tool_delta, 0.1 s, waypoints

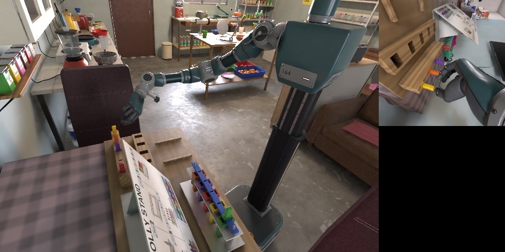R -274 522 761, -73 60 -34, 42 0 -91, 20, tips 15 29 124, 23 64 125, 6 65 125, -10 40 66, -21 39 59. Camera 673, 3 58 82, 100 -6 0

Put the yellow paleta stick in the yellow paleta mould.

R501499509500500500502t500498500i500502500m500502500r500500501l500499500
